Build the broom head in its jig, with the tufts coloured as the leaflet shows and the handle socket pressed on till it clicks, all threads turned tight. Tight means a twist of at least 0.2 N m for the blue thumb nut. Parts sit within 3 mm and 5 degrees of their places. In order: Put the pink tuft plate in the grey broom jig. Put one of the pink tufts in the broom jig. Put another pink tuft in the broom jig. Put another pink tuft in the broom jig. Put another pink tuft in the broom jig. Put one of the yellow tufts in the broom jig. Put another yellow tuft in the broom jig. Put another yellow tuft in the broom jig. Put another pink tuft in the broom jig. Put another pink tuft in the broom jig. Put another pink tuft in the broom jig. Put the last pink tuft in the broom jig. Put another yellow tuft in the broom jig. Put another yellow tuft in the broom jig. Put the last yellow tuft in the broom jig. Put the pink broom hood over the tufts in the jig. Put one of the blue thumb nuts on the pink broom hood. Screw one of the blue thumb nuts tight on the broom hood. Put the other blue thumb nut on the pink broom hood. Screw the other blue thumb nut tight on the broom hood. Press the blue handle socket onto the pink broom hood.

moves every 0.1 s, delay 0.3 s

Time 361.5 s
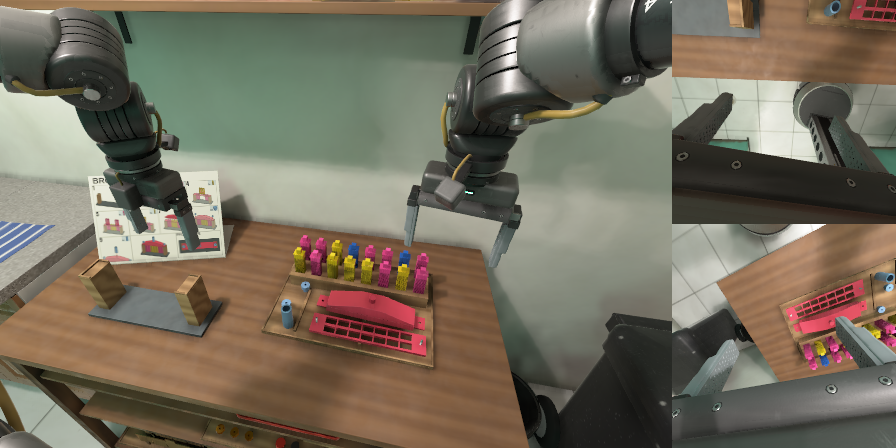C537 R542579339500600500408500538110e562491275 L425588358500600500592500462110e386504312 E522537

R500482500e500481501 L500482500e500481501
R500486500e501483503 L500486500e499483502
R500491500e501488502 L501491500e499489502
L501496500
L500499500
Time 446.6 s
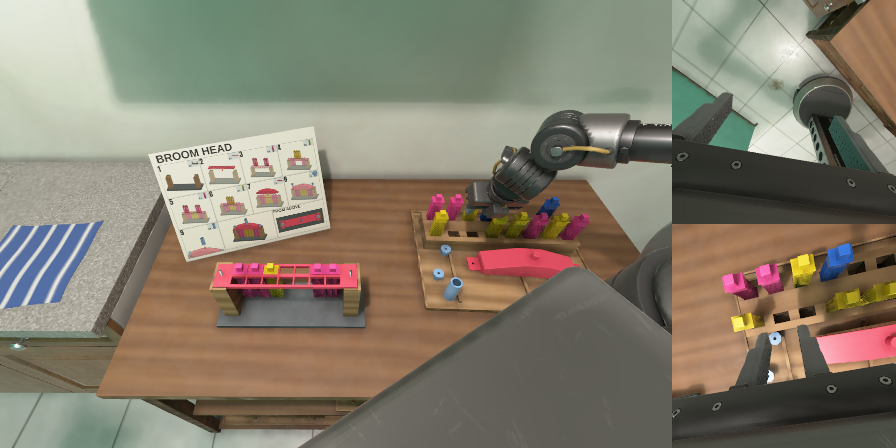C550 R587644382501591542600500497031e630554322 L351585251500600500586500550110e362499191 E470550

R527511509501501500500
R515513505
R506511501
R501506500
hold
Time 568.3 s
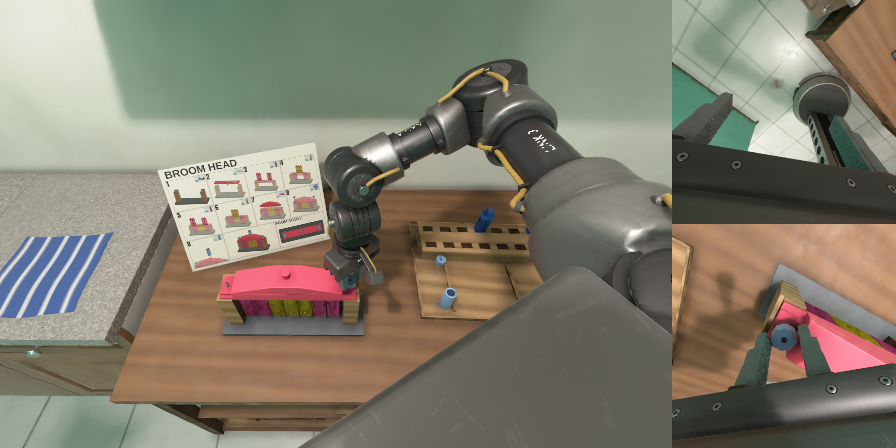C550 R507658340500600500423500436032e557563361 L351585251500600500586500550110e362499191 E470550

R500500500500447500500
R500499500500446500500
R500499499500446500500e498494501
R500500500500446500500
R500500500500447500500
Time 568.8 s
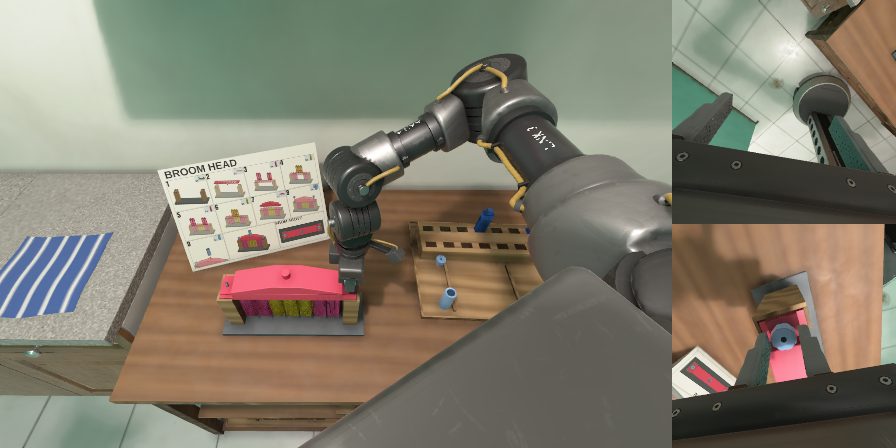C550 R507658340500600500502500400032e557561361 L351585251500600500586500550110e362499192 E470550

R500500500500447500500e498494501
R500500500500446500500
R500499500500447500500
R500499500500447500500e498493501
R501500500500447500500
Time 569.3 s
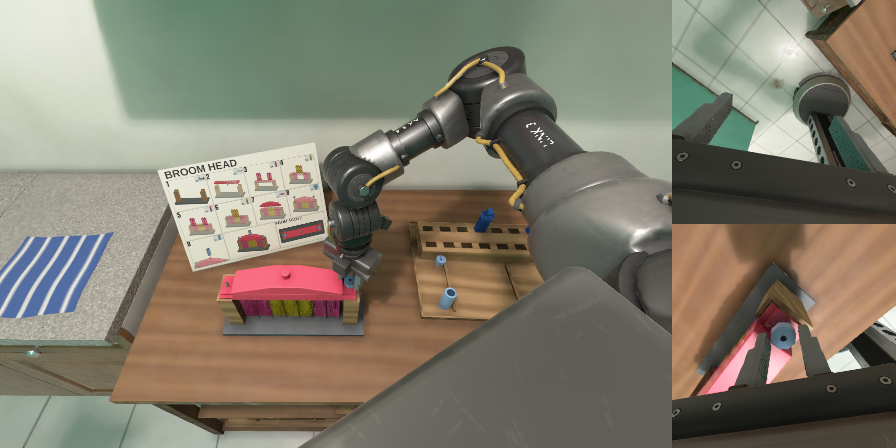C550 R507658340500600500586500448032e555558362 L351585251500600500587500550110e362499192 E470550

R501500500500446500500
R500499500500447500500
R500499500500447500500e497492501
R500500500500446500500
R500500499500446500500
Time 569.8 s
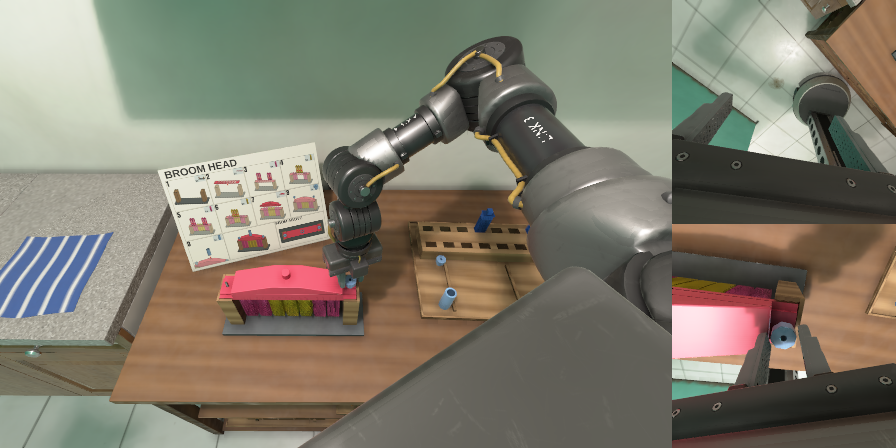C550 R507657340500600500590500544032e554556362 L351585251500600500586500550110e362499192 E470550

R500500500500446500500
R500499500500447500500e497493501
R500499500499447500500
R500500500499446500500e503503500 Le500500501
R500500500500446500500
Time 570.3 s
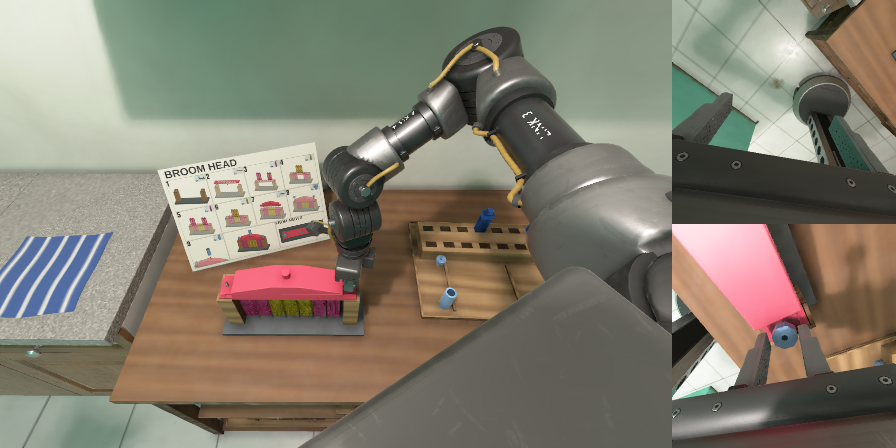C550 R507657340500600500513500599032e552553362 L351585251500600500586500550110e362499192 E470550

R501500500500447500500
R500500500500447500500
R500500500500446500500
R500499500500450500500
R500499500500469500500
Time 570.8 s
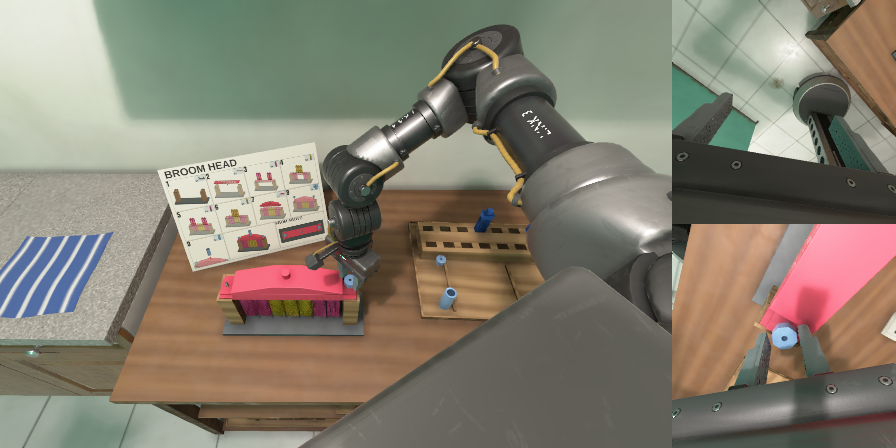C550 R507657340500600500424500565032e552552362 L351585251500600500587500550110e362499191 E470550

R500500500500489500500
hold
hold
R501500500500503500500
R500500500500506500500
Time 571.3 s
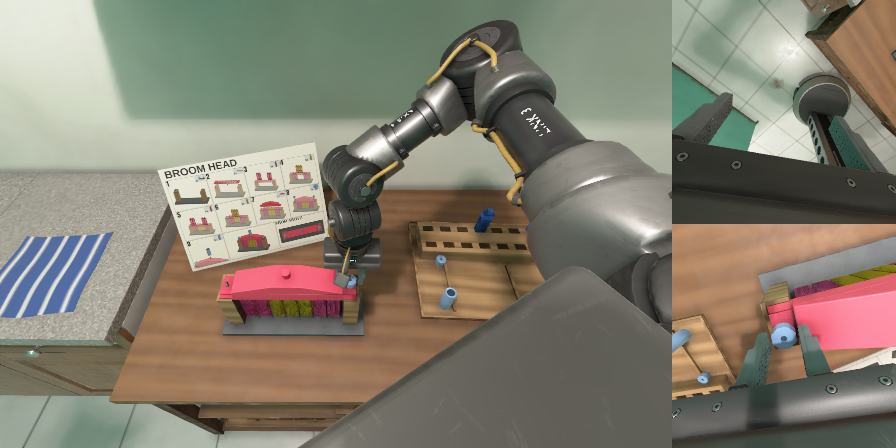C550 R507657340500600500400500502032e551551362 L351585251500600500587500550110e362499192 E470550

R500500500500507500500
R500500500500506500500
hold
R500500500500501500500
R500500500500501500468
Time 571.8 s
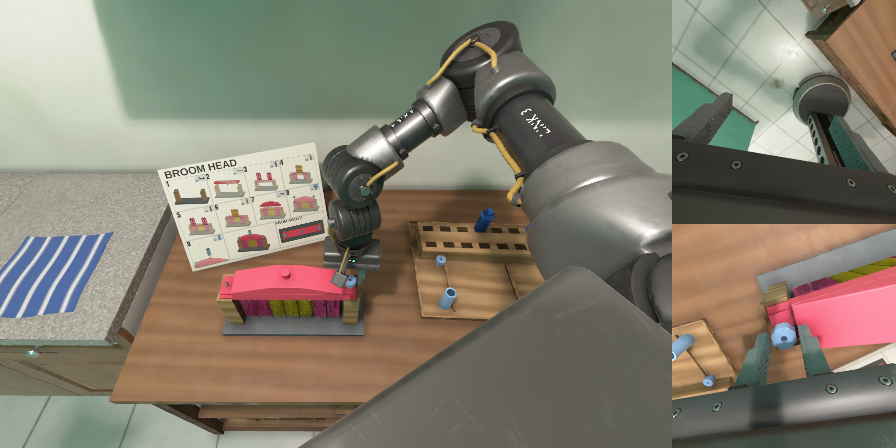C550 R507657340500600500400500509032e551552362 L351585251500600500586500550110e362499192 E470550

hold
hold
hold
R500500500500503500500
R500500500500521500500
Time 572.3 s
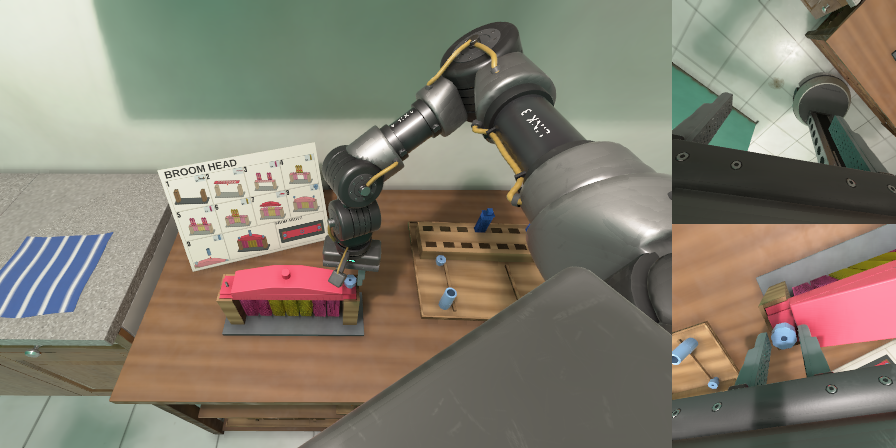C550 R507657340500600500401500512026e551552362 L351585251500600500586500550110e362499192 E470550

R500500500500541500500e502501501
R500500500500551500500
R501500500500552500500
R501500500500552500500
R500500500500552500500e502503500
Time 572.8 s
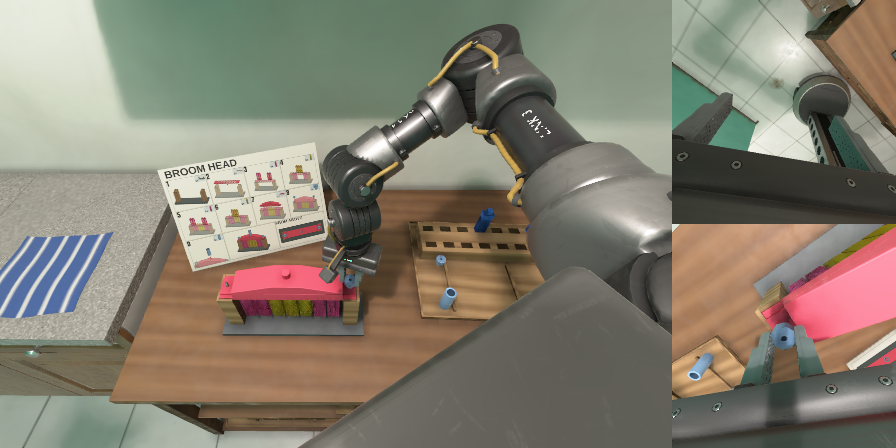C550 R507657340500600500409500542024e552552362 L351585251500600500587500550110e362499191 E470550

R500500499500552500500
R500500499500552500500
R500500499500553500500
R500500499500553500500e502503500
R500500499500552500500
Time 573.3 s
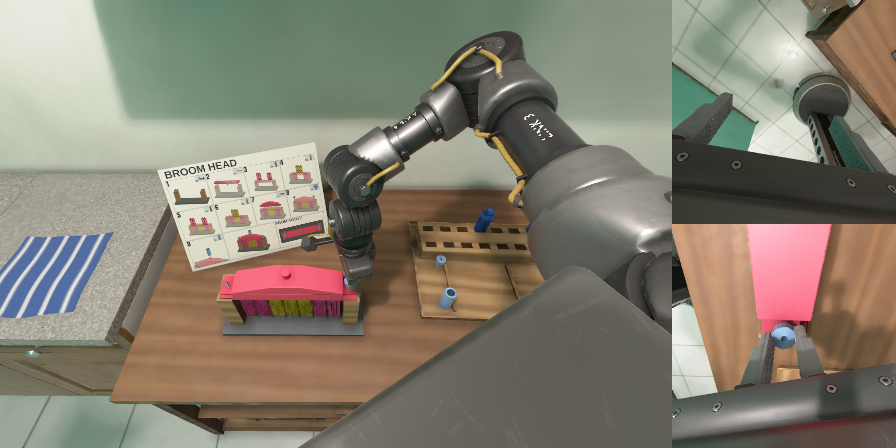C550 R507657340500600500484500599024e554555362 L351585251500600500587500550110e362499191 E470550

R500500499500552500500
R500500499500553500500
R500500499500553500500e501502500
R500500499500552500500
R500500499500552500500
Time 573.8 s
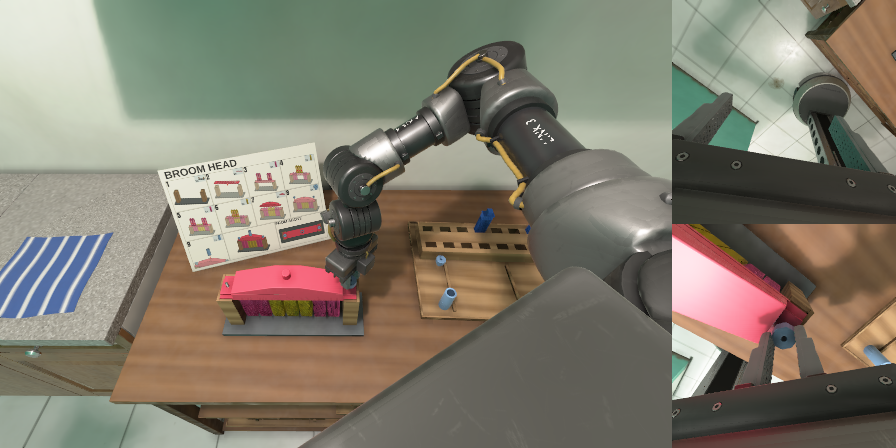C550 R507657340500600500579500561024e556558361 L351585251500600500587500550110e362499191 E470550

R500500499500552500500
R500500499500552500500
R500500499500552500500e500502500
R500500499499552500500
R499500499499552500500
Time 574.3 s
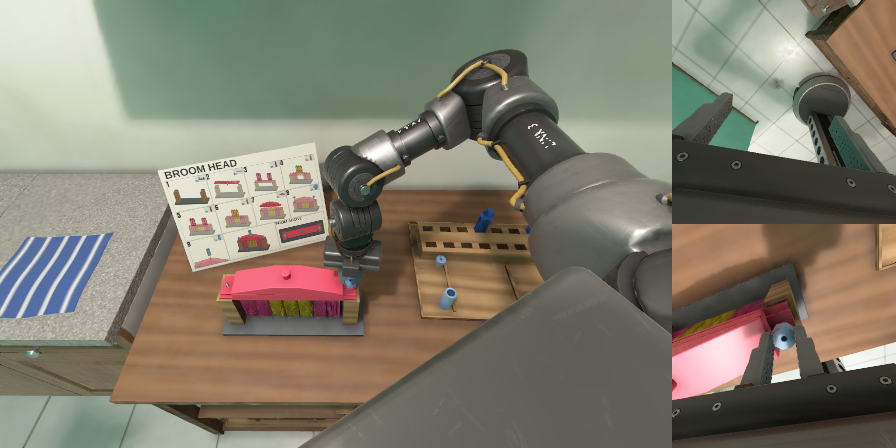C550 R507657340500600500598500478024e557560361 L351585251500600500587500550110e362499191 E470550

R499500499500552500500
R499500499500553500500
R500500499500553500500e503503500
R500500499500553500500
R500500499500552500500
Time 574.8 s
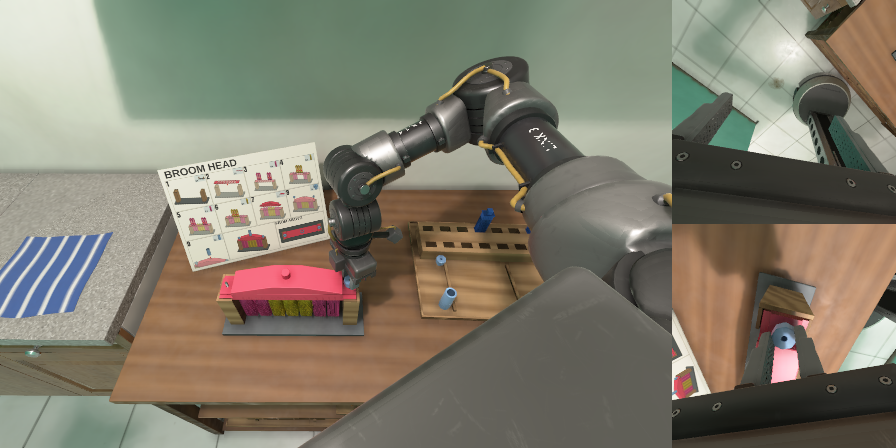C550 R507657340500600500537500407024e557562361 L351585251500600500586500550110e362499191 E470550

R500500499500552500500e503503500
R500500500500549500510
R500500500500531500508
hold
hold
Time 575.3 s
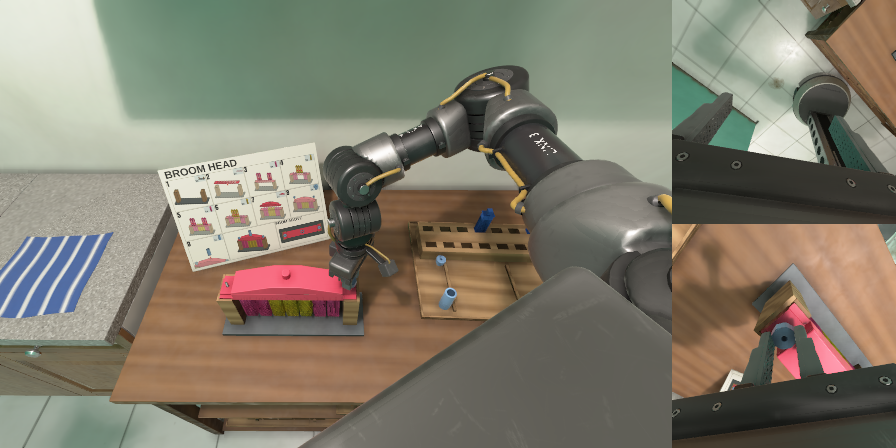C550 R507657340500600500443500418024e558565361 L351585251500600500587500550110e362499191 E470550

R500500500500496500500
R500500500500478500500
R500500499500458500500e499496501
R500500499500448500500
R500500500500446500500
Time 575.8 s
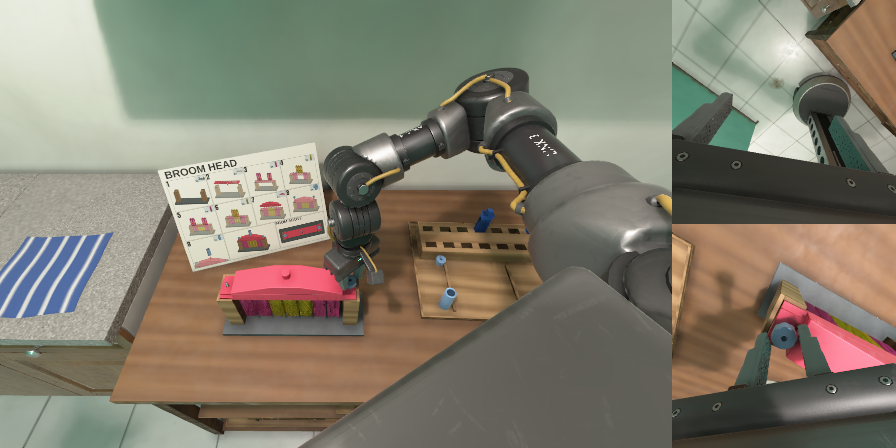C550 R507658340500600500424500435032e559565361 L351585251500600500587500550110e362499192 E470550

R500500500500446500500e499495501
R500499500500447500500
R500499500500446500500
R500500500500447500500e498494501
R500500500500447500500
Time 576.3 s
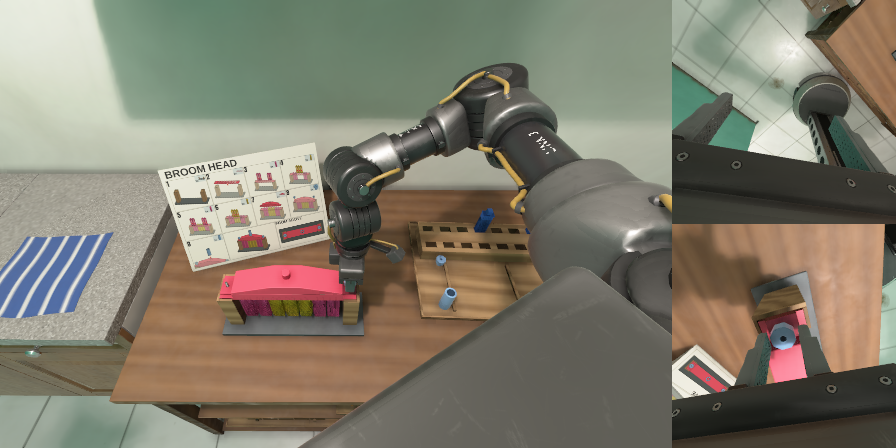C550 R507658340500600500504500400032e558563361 L351585251500600500586500550110e362499192 E470550

R501500500500447500500
R500500500500447500500
R500500501500447500500e497493501
R500500500500446500500
R500499500500446500500
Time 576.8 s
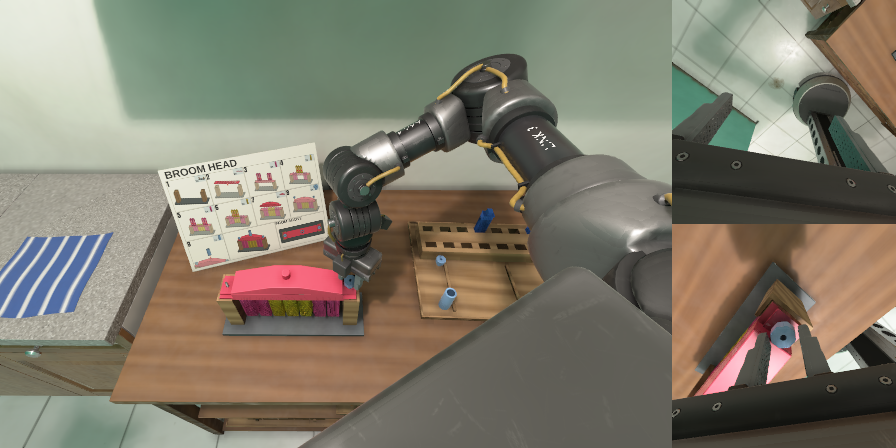C550 R507658340500600500586500449032e557561361 L351585251500600500587500550110e362499192 E470550

R500499500500446500500
R500500500500447500500
R501500500500447500500e496494500
R501500500500447500500
R500499500500446500500
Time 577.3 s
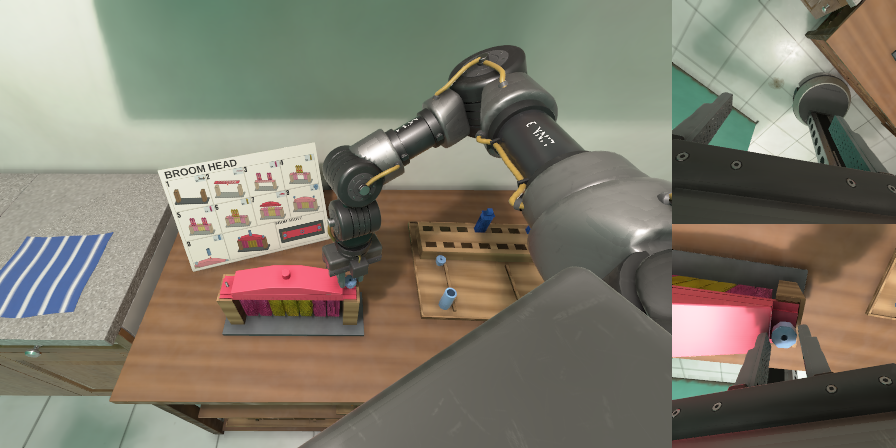C550 R507657340500600500590500545032e556558362 L351585251500600500586500550110e362499192 E470550

R500500500500446500500
R500500500500447500500e498494501
R500500500500447500500
R500499500500446500500
R500499499499446500500
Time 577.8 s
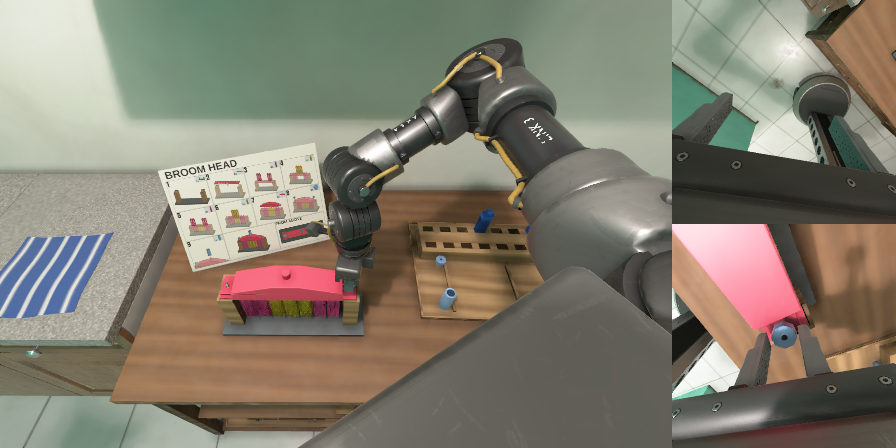C550 R507658340500600500511500599032e554556362 L351586251500600500587500550110e362499192 E470550

R500500499499446500500e497493500 Le500500501
R500500500500446500500
R500500501500447500500
R500500500500451500500
R500500500500468500500
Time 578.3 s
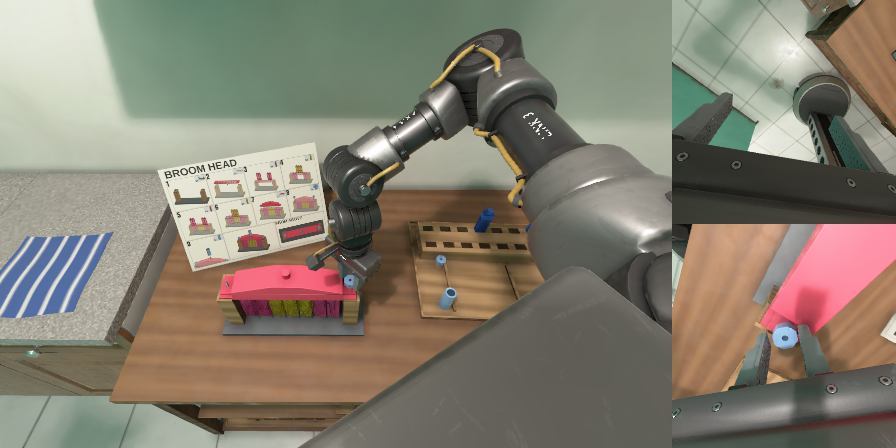C550 R507657340500600500423500563032e552553362 L351585251500600500587500550110e362499192 E470550

hold
hold
hold
R500500500500498500500
R500500500500497500468
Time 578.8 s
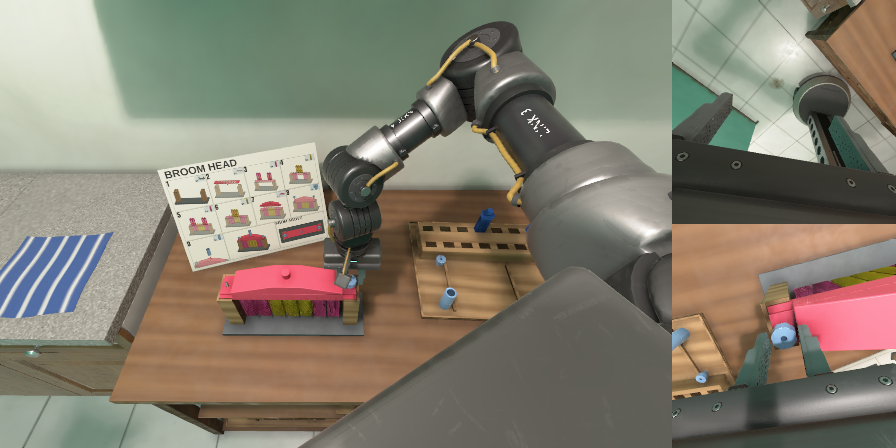C550 R507657340500600500400500500032e551552362 L351585251500600500587500550110e362499192 E470550

R500500500500498500500
hold
hold
hold
hold
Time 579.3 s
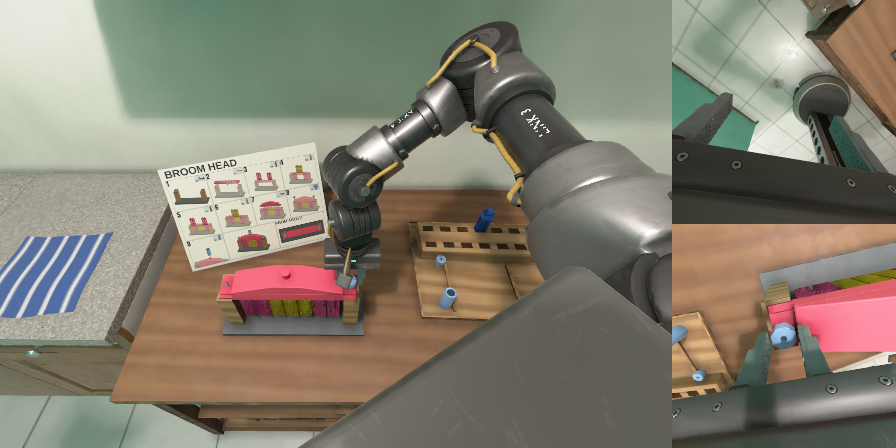C550 R507657340500600500400500498025e551552362 L351585251500600500587500550110e362499192 E470550

R500500500500504500500
R500500500500522500500e500499501
R500500500500542500500
R500500500500552500500
R500500500500554500500
R501500500500554500500e503503500
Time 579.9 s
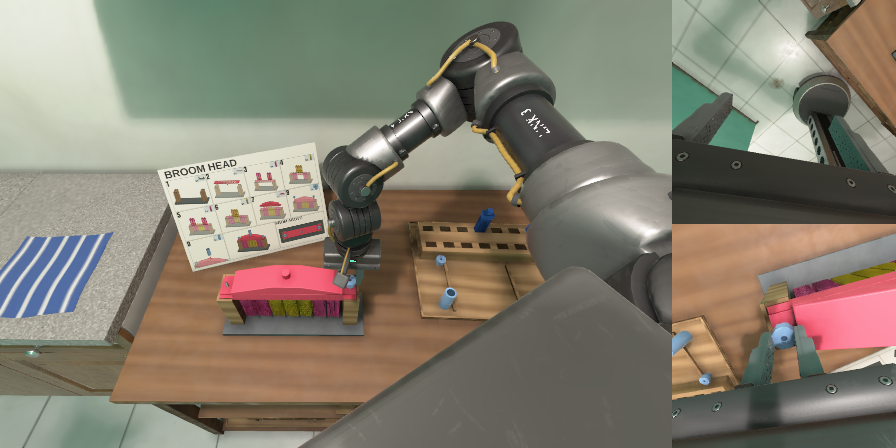C550 R507657340500600500401500511024e551552362 L351585251500600500586500550110e362499192 E470550

R501500500500553500500
R500500500500553500500
R500500500500553500500
R500500500500554500500
R500500500500554500500e502503500
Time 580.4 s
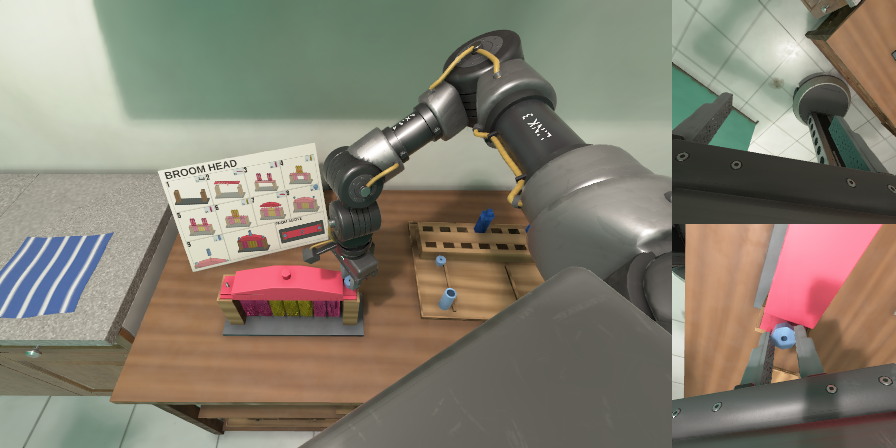C550 R507658340500600500455500589024e553555362 L351586251500600500587500550110e362499192 E470550

R500500499500554500500
R500500499500554500500
R500500499500554500500
R500500499500554500500e500502500
R500500499500554500500
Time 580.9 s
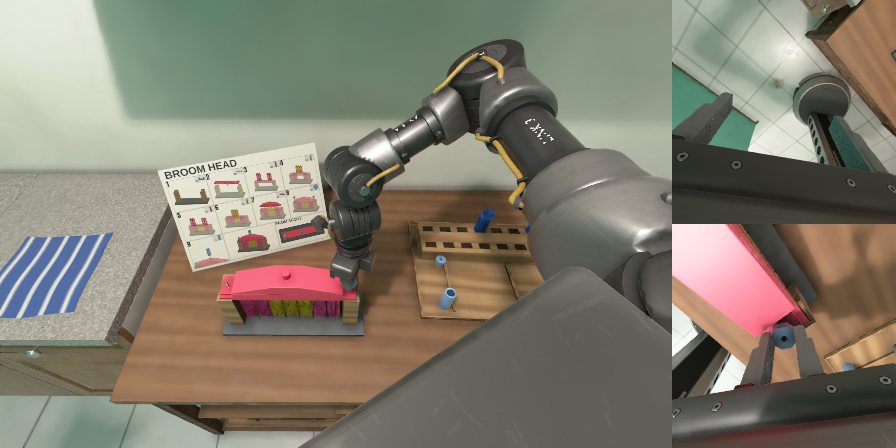C550 R507658340500600500551500586024e555557362 L351585251500600500586500550110e362499191 E470550

R500500499500553500500
R500500499500554500500
R500500499500554500500
R500500499499554500500e501504499
R500500499499554500500
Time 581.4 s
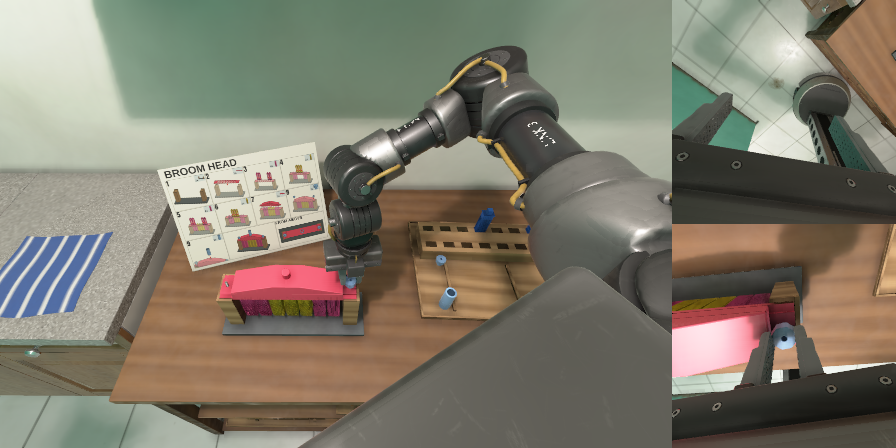C550 R507657340500600500600500504024e556559361 L351585251500600500586500550110e362499191 E470550

R499500499500553500500
R499500499500554500500e500505499
R500500499500554500500
R500500499500554500500
R500500499500553500500e501502500
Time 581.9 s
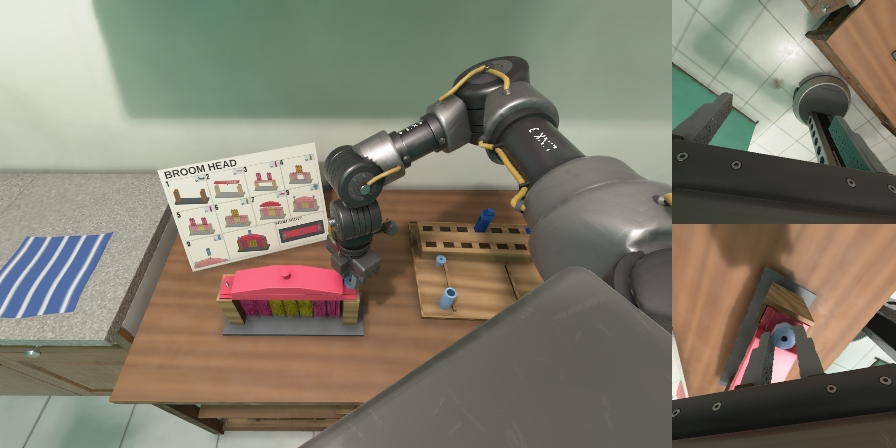C550 R507657340500600500557500418024e558562361 L351585251500600500587500550110e362499191 E470550

R499500499500554500500
R499500500500554500500
R500500500500550500510
R500500500500532500508
hold
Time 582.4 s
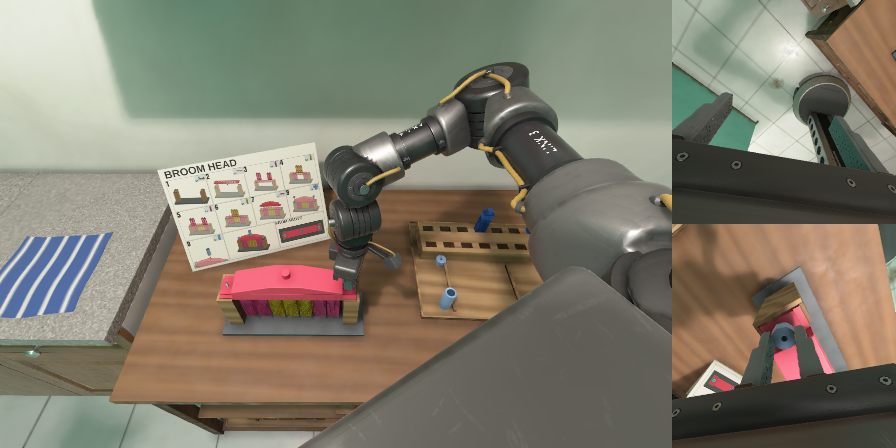C550 R507657340500600500461500408024e558564361 L351585251500600500586500550110e362499191 E470550

hold
R500500500500496500500
R500500500500478500500e499496501
R500500499500458500500
R500500499500448500500
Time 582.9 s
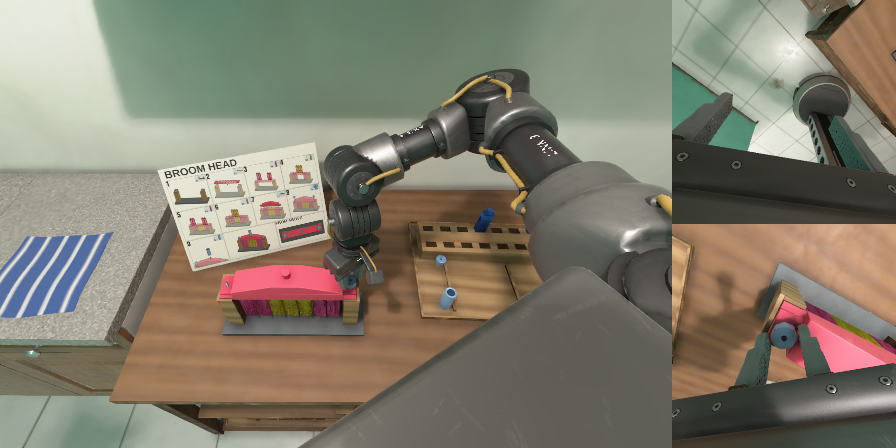C550 R507657340500600500423500437032e559565361 L351585251500600500586500550110e362499192 E470550

R500500500500447500500e499495501
R500499501500447500500
R500499500500446500500
R501500500500446500500e500495501
R500500500500446500500
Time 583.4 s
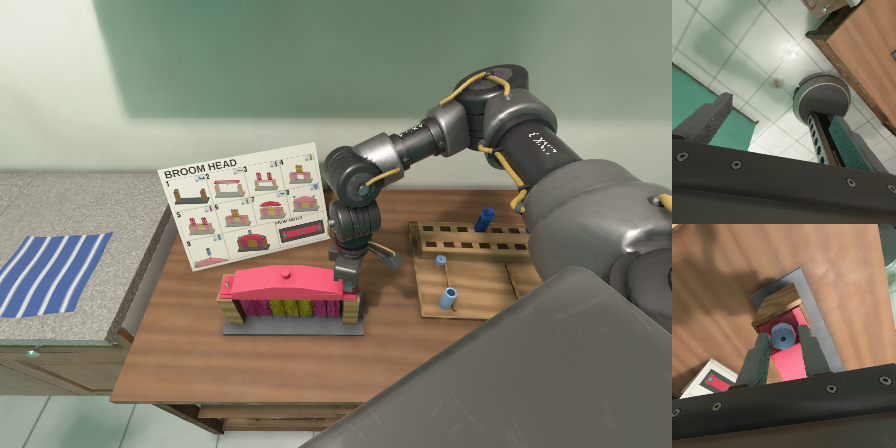C550 R507658340500600500493500400032e558563361 L351585251500600500587500550110e362499192 E470550

R500500500500446500500
R500500500500447500500e498494501
R500500500500447500500
R500499500500446500500
R500499500500446500500
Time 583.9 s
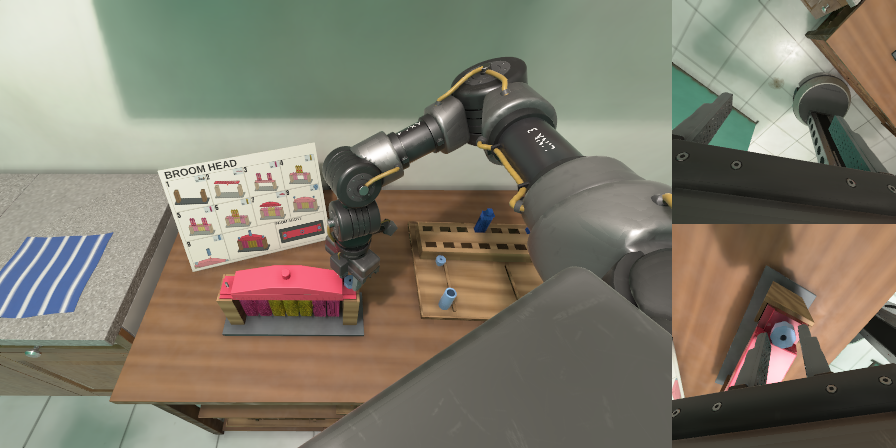C550 R507658340500600500574500433032e557562361 L351585251500600500587500550110e362499192 E470550

R500500500500446500500e498495501
R500500500500446500500
R500500500500446500500
R500499500500447500500e498492501
R501500500500447500500
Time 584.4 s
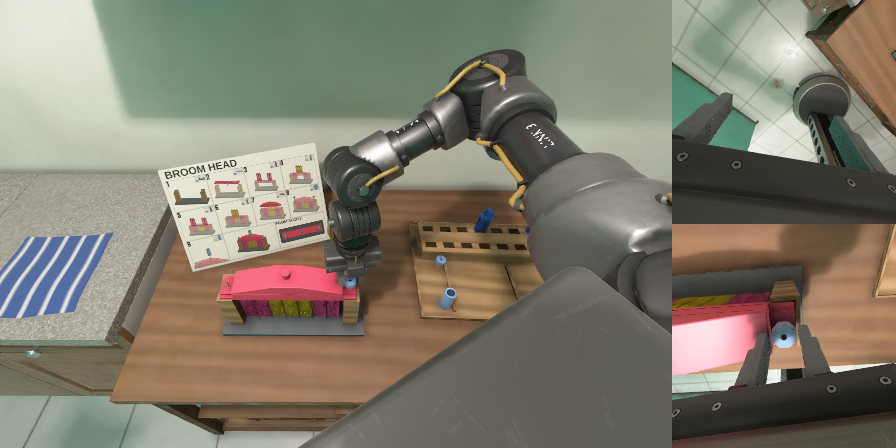C550 R507658340500600500597500525032e556559361 L351585251500600500586500550110e362499192 E470550

R500500500500447500500
R501500500500447500500
R500499500499446500500e497494500
R500500500499447500500
R500500500500446500500
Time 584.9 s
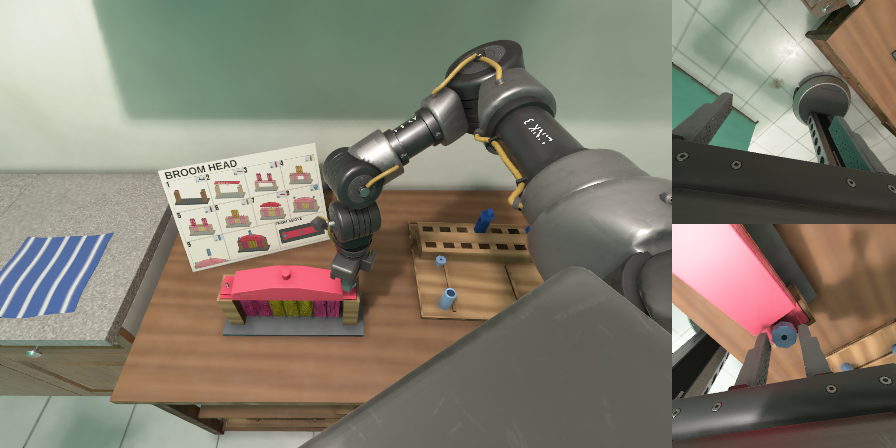C550 R507658340500600501521499598032e554557362 L351586251500600500587500550110e362499192 E470550

R500500500500447500500
R500499500500447500500e496493500
R500500500500447500500
R500500500500447500500
R500500500500451500500
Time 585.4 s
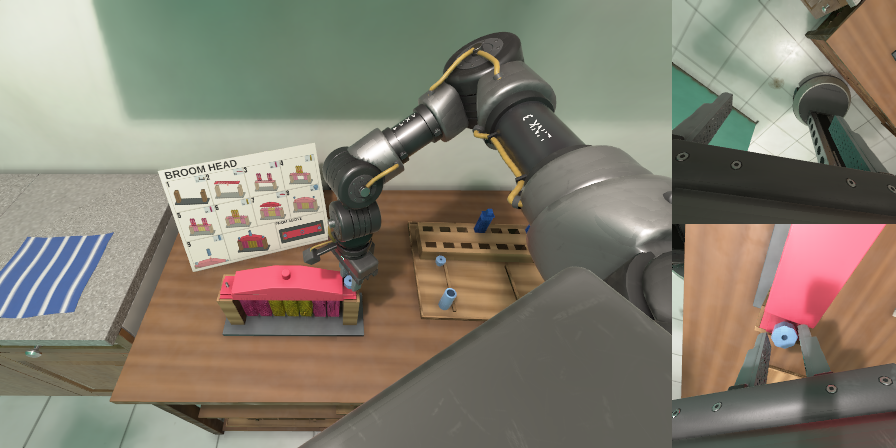C550 R507658340500600500437500577032e553555362 L351586251500600500586500550110e362499192 E470550

R500499500500468500500
hold
hold
hold
R500501500
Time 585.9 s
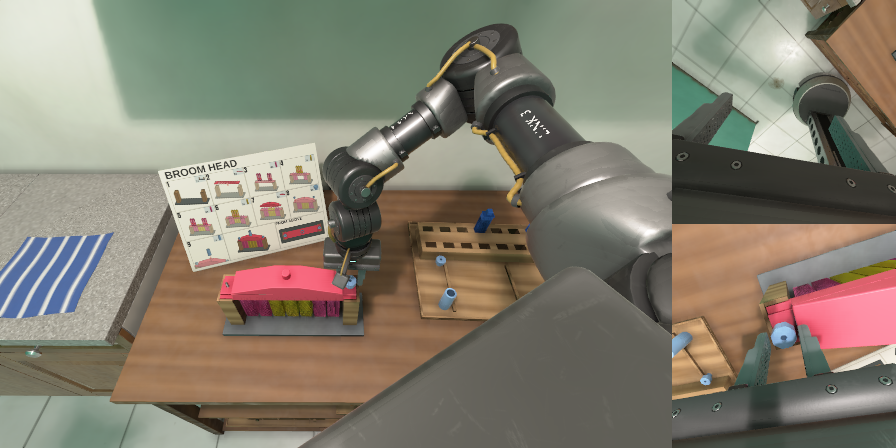C550 R507658340500600500400500502032e552552362 L351586251500600500587500550110e362499192 E470550

R501501500500500500468
hold
hold
R500500499
R500500499500503500500
R500500500499522500500e501499501
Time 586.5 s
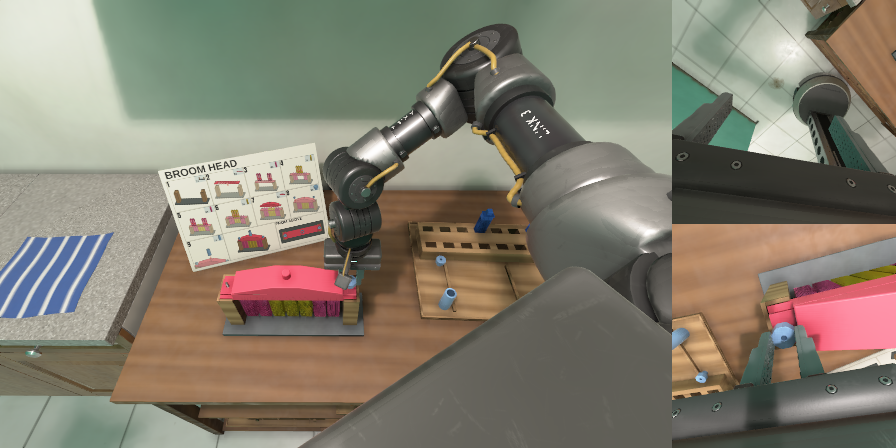C550 R507658340500600500400500501025e552552362 L351586251500600500587500550110e362499192 E470550

R500500500499542500500
R500500500500552500500
R500500500500554500500
R500500500500554500500e502503500
R500500500500554500500
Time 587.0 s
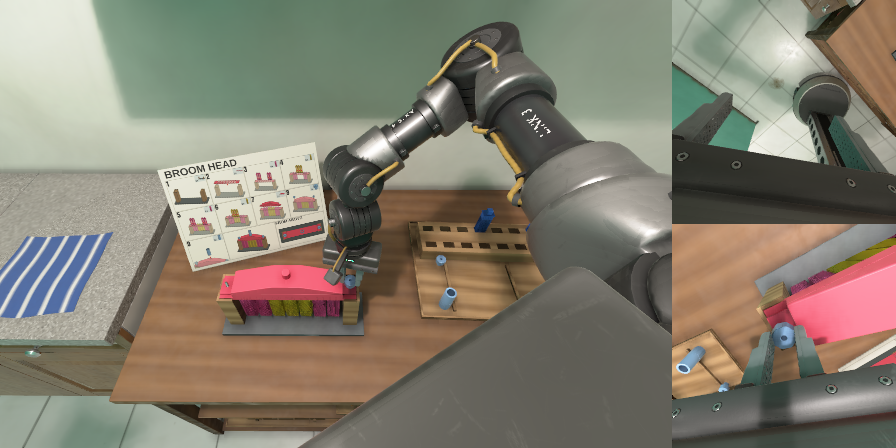C550 R507657340500600500405500532024e552552362 L351585251500600500586500550110e362499191 E470550

R500500500500554500500
R500500500500553500500
R500500499500553500500
R500500500500554500500e501502500
R500500499500553500500
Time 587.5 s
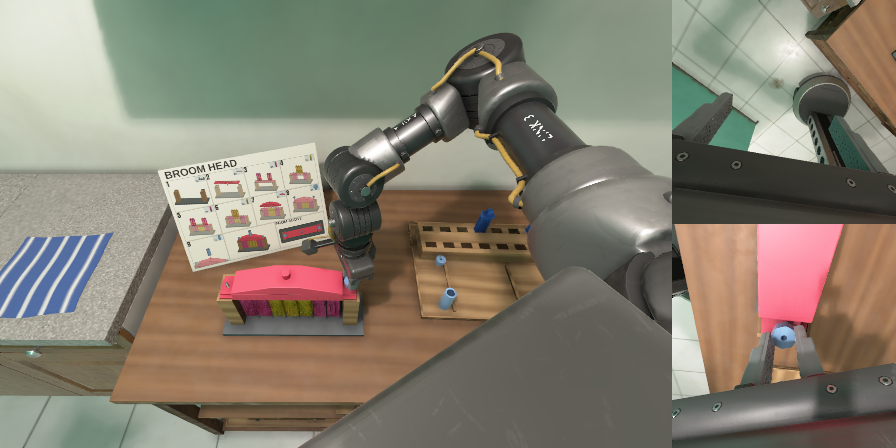C550 R507658340500600500476500597024e554555362 L351585251500600500587500550110e362499192 E470550

R500500499500553500500
R500500499500553500500
R500500499500554500500
R500500499500553500500e501503500
R500500499500554500500
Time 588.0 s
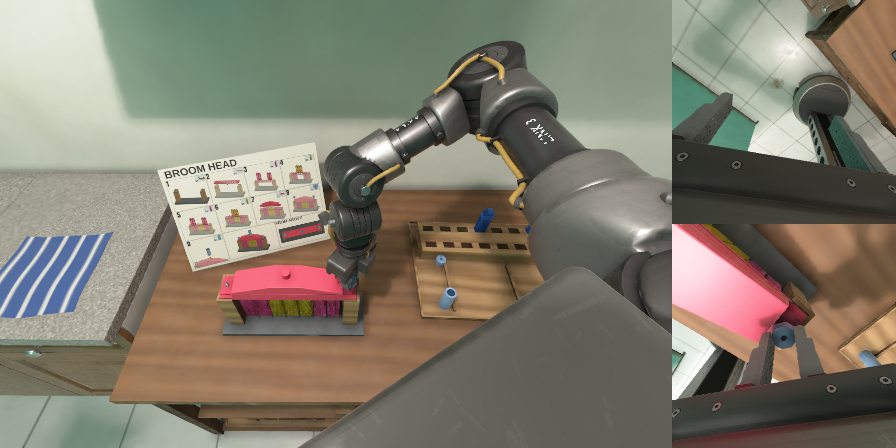C550 R507657340500600500568500573024e555558362 L351585251500600500586500550110e362499191 E470550

R500500499500554500500
R500500499500553500500
R500501499499553500500e502502500
R500501499499553500500
R500501499500554500500
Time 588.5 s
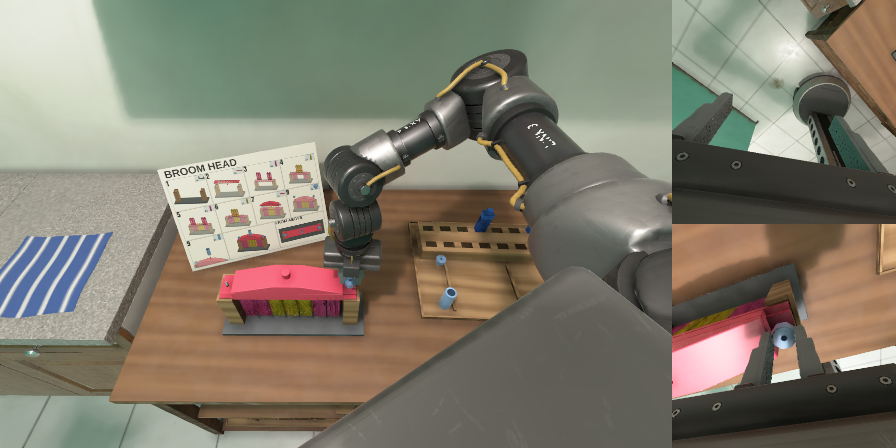C550 R507657340500600501596500472024e557561361 L351585251500600500586500550110e362499191 E470550

R500501499500554500500
R500501499500554500500
R500501499500554500500e501502500
R500501499500553500500
R500501499500554500500
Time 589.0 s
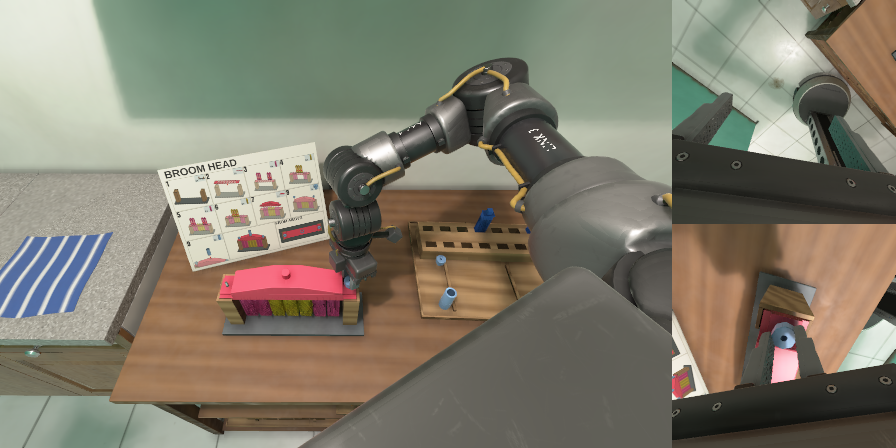C550 R507657340500600500538500408024e558563361 L351585251500600500587500550110e362499191 E470550

R500501499500554500500
R500501500500550500510
R500501500500531500508
R500501500500511500500
hold
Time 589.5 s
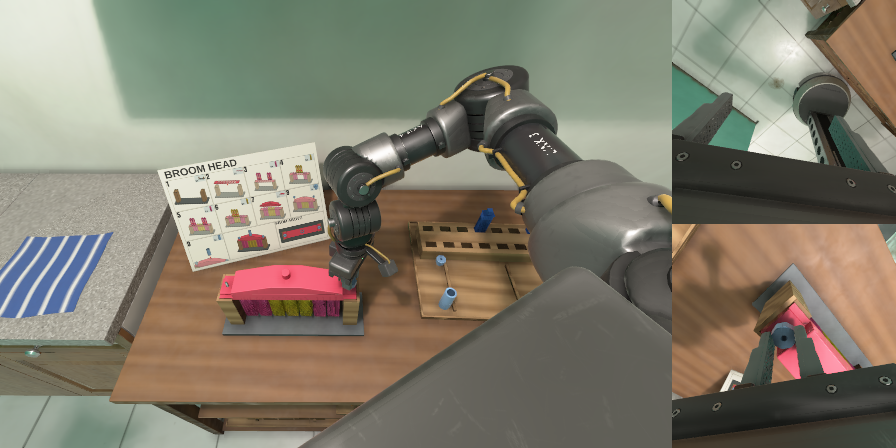C550 R507658340500600500443500418024e558565361 L351585251500600500587500550110e362499191 E470550

R500499500500496500500
R500499500500477500500e499495501
R500500500500458500500
R500500499500448500500
R500500499500446500500e498495501
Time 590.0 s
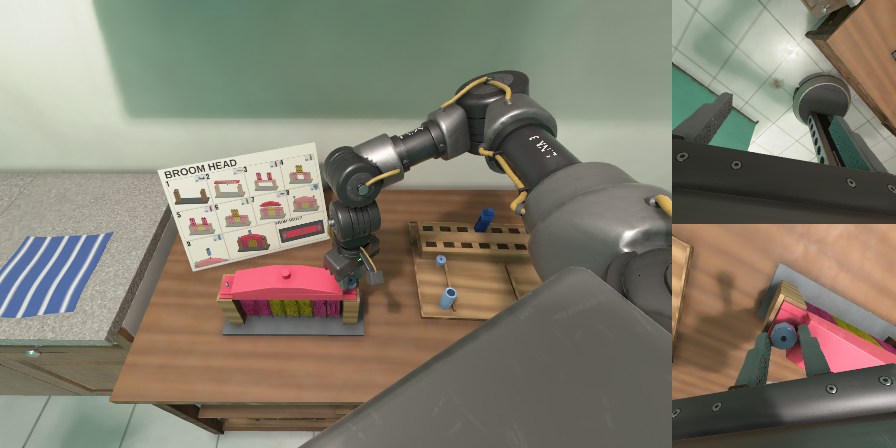C550 R507658340500600500424500435032e559566361 L351585251500600500586500550110e362499192 E470550

R500499500500446500500
R500499501500446500500
R501500500500447500500e499494501
R501500500500447500500
R500500500500447500500
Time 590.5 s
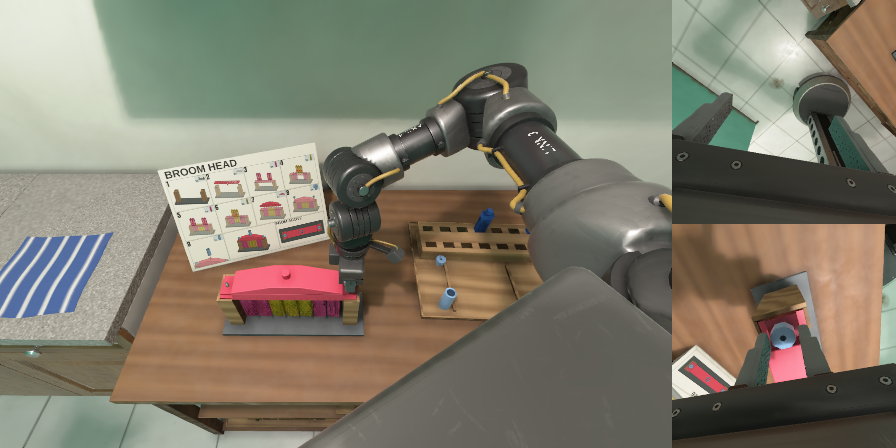C550 R507658340500600500504500400032e558564361 L351585251500600500587500550110e362499192 E470550

R500500500500447500500
R500500500500447500500e497494501
R500500500500446500500
R500499500500446500500
R500499500500447500500
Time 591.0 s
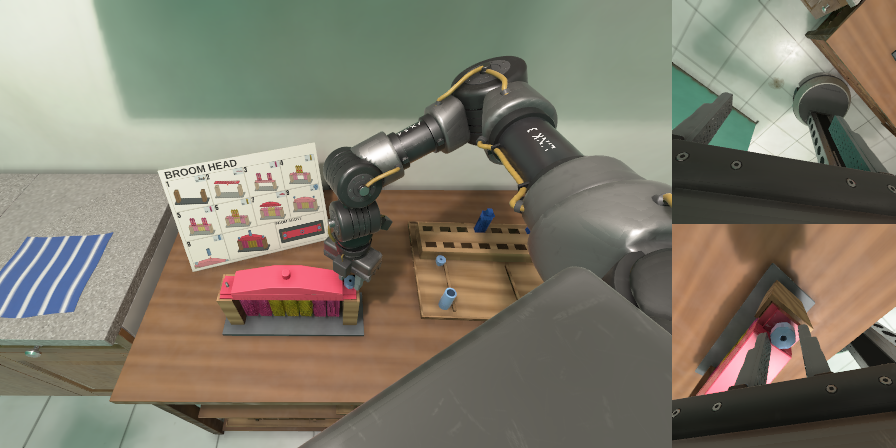C550 R507658340500600500586500449032e557562361 L351585251500600500587500550110e362499192 E470550

R500500500500447500500e496495500
R500500500500446500500
R500500500500447500500
R500500500500446500500
R500499500500446500500e497492501
